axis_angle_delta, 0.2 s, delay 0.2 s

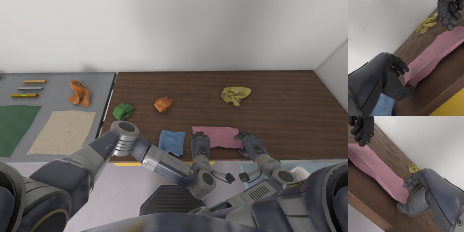R 351 -309 832, 43 0 -90, 88 21 42, 40, tips 15 19 125, 21 74 125, 4 75 126, -12 75 122, -27 77 109. L 350 -126 832, 44 1 -90, -88 19 -43, 40, tips 15 -19 124, 21 -75 126, 4 -74 125, -12 -75 121, -28 -77 109. Base. Head 0 57. Camera 102 -1 1470, 54 0 -84, 0 -100 0

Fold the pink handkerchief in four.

right position: 0.0 -0.2 1.6; rotation: -0.14 0.98 0.14 1.7; gripper: 4.0; thumb: 0.0 -0.1 0.0; index: 0.0 0.1 0.0; middle: 0.0 0.0 0.0; ring: -0.1 0.0 0.0; little: 0.0 0.0 0.0
left position: 0.1 0.1 1.5; rotation: 0.01 0.99 0.17 2.2; gripper: 4.0; thumb: 0.0 0.1 0.0; index: 0.0 0.0 0.0; middle: 0.0 0.1 0.0; ring: 0.0 0.0 0.0; little: 0.0 0.0 0.0
base: 0.0 0.0 0.0
